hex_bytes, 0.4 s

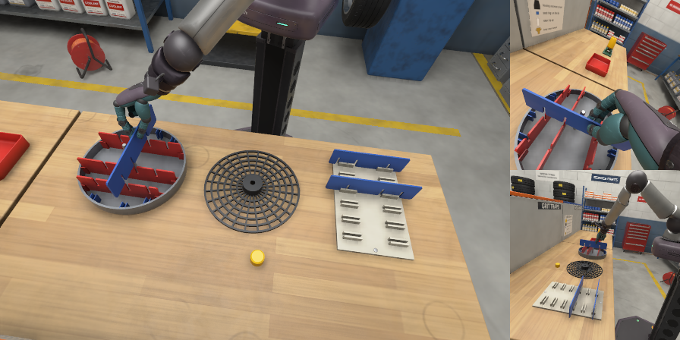R -260 503 455, -10 96 -27, -99 -6 15, 0, tips 15 39 124, 24 54 126, 6 53 125, -10 42 56, -22 41 51. Base. Camera 630, 4 82 58, 100 -5 0

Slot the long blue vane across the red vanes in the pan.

7857E59AA800800800FFF800800800800800800800800800800800800800800800800800800
